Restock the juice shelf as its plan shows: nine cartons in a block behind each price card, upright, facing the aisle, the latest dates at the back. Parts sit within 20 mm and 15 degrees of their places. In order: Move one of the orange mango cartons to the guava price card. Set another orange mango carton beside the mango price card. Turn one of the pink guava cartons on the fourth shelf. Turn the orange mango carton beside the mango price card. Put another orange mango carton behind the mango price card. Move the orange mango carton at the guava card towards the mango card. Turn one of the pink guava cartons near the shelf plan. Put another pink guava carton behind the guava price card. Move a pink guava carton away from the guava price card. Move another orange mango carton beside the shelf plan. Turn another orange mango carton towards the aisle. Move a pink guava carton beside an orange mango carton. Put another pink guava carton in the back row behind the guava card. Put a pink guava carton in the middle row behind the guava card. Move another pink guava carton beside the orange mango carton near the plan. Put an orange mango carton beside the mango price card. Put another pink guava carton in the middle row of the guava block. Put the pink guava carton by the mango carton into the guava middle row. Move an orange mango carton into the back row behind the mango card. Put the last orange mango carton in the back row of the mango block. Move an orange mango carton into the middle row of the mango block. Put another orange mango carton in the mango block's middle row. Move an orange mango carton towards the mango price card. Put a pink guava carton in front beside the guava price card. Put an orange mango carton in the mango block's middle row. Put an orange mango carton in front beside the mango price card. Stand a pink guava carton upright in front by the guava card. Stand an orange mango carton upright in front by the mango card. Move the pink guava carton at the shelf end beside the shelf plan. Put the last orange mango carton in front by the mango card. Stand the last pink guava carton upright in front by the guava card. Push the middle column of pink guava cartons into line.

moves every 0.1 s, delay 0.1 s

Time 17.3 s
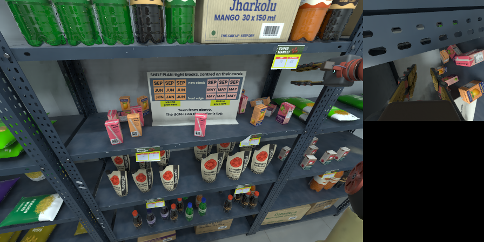C532 R620544404484534592489593464040e560540266 E490532

hold
R500507506501503500500
R502517515501506499500
R503523522501508499500
R503522523501508499500
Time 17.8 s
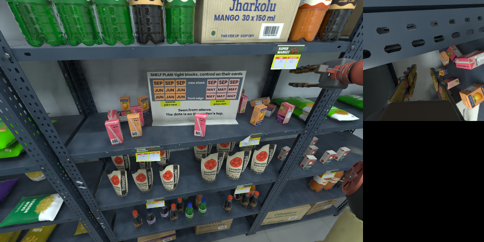C532 R621548408488534593488593465040e559541267 E490532

R502517523501508499500
R502509525501509499500
R506503530500509500500
R511500536499509500500
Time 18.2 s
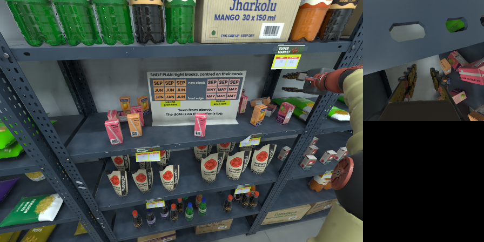C532 R622556419499533594485593467040e559542271 E490532

R517500539499509501500
R521499537500509501500
R520498530501508500500
R516496522501506500500
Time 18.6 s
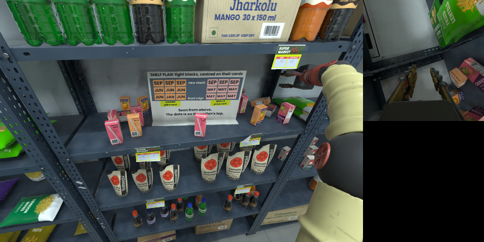C532 R630557436511535593479592468040e565546284 E490532

R508496511
R502496502
hold
hold
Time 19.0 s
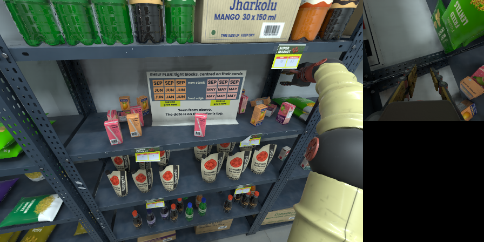C532 R634557442516535592477592469040e568549290 E490532

hold
hold
hold
R494500499501500504500
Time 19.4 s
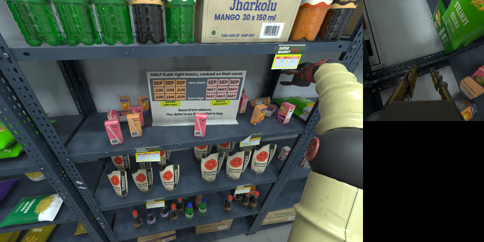C532 R634557442516534593477592469040e568549290 E490532

R489503501501500509500
R485504503500500514500
R484504505500499516500
R484503505501499517500
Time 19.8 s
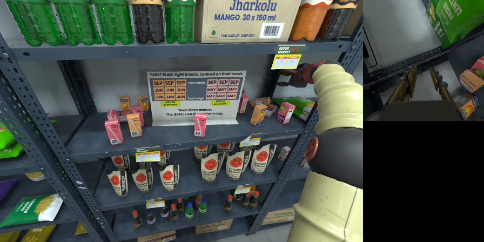C532 R631559444512536593466589470040e568549291 E490532

R484502505501499517500
R483501504500499517500
R483500503500499517500
R483500503500499517500
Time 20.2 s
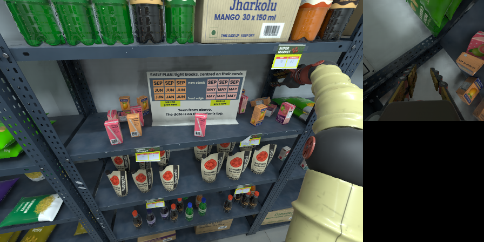C532 R624561446501537593444577470040e569550293 E490532

R482501504500499517500
R482501505500499517500
R483500506500499517500
R486499505500499514500
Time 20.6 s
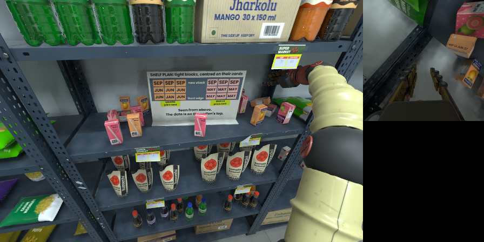C532 R616562449491536593426560469040e570551295 E490532

R490500504500499511500
R494499502500499506500
hold
hold
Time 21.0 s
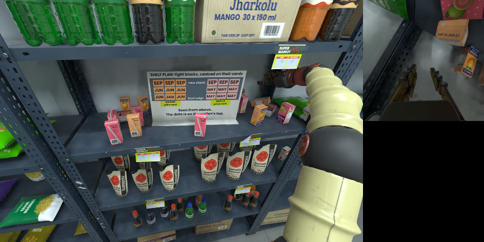C532 R612563451484535592418547468040e571553297 E490532

hold
hold
hold
R487498498501496501500
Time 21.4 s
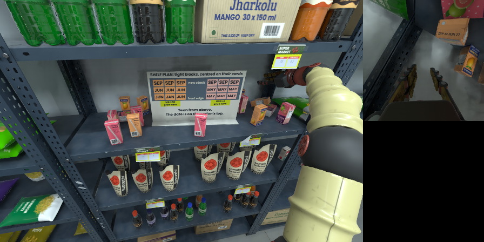C532 R612563451484535592418547468040e571553297 E490532

R473498498503492501500
R462499498505489502500
R456500497506487502500
R454500497506486502500
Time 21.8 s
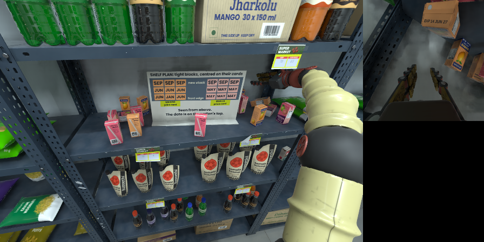C532 R600563451471529591421547460040e569552296 E490532

R455500497506486502500
R461500498505488502500
R469500498504490502500
R482499497503494502500
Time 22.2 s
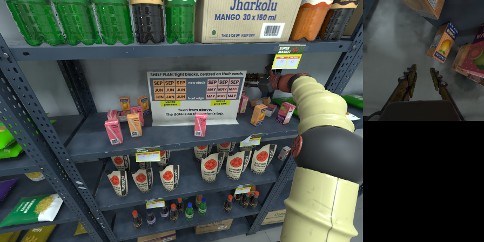C532 R582564451454521586428549450040e567552297 E490532

hold
R499498498500499500500
hold
hold
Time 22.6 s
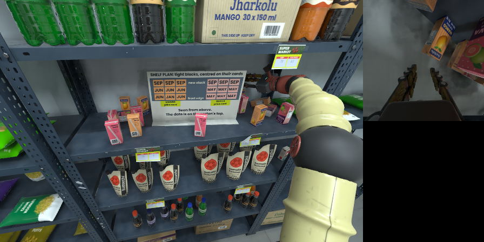C532 R580564450451519585430549448040e567553297 E490532

hold
R491498488
R483498478
R479497473
